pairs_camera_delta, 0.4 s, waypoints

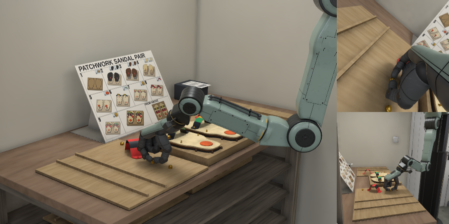R -48 162 1707, -4 95 31, -78 -23 59, 0, tips 22 41 128, 25 67 130, 8 53 84, -13 48 74. Base. Camera 673, 1 -96 -29

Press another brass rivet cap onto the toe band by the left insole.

position x=+21 y=-52 z=+28 grip=+1 thumb thumb_x=+2 thumb_y=+13 thumb_z=-5 index index_x=+2 index_y=-12 index_z=-5 middle middle_x=+0 middle_y=+0 middle_z=-6 ring ring_x=+0 ring_y=+1 ring_z=-4 | base forward=+0 left=+0 turn_left=+0.0
